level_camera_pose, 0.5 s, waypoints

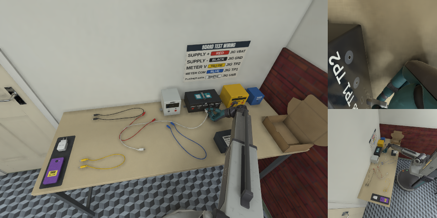R 310 804 760, -87 -3 50, -6 100 -4, 0, tips 17 39 122, 16 58 121, 7 34 81, -9 30 73, -18 31 65. Base. Head 0 46. Camera 849, 0 72 69, 100 0 0
R578701440413497550494600496000t500500500i500500500m500500500r500500500l500500500 B500500500 E500500

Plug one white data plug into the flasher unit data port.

R577701440408501540507599513000t503513495i501488497m500498492r500498493l502500494 E499500
